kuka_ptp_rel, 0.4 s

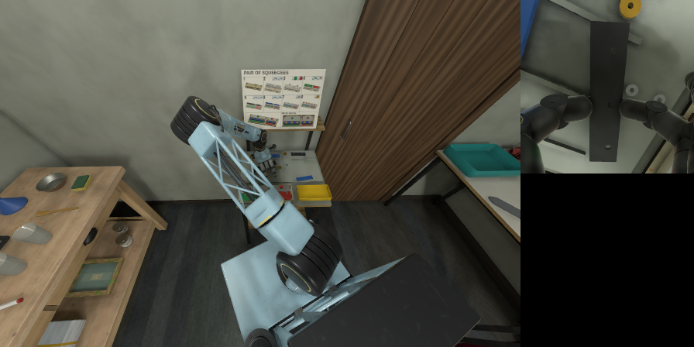R joints -23 64 -49 103 58 40 127, 694 -190 51, -2 -17 -99, -100 4 2, 28, tips 0 -28 158, 30 95 176, 0 23 161, -30 94 177. Torso joints 610. Camera 9 170 935, 57 -27 -78, -43 -90 0

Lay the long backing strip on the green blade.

PTP_REL {A1 4.71, A2 -7.51, A3 9.57, A4 5.69, A5 -4.23, A6 -6.96, A7 -34.40}
GRIP(13.6)
